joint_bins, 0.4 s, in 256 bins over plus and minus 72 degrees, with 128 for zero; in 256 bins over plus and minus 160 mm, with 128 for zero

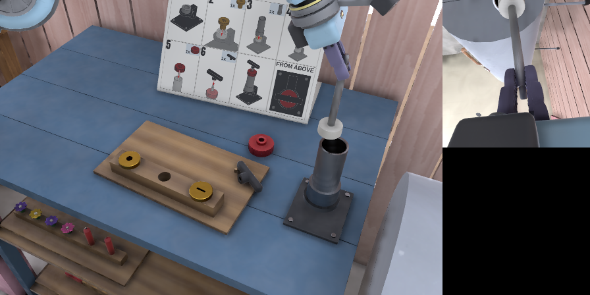R joints 9 54 -9 42 -32 70 -160, 788 -210 1142, 34 -38 -86, 74 67 -1, 11. Torso joints 583. Camera 385 -581 1483, 34 63 -69, 87 -48 -1

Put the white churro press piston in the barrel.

131 132 129 122 129 129 123 0 128
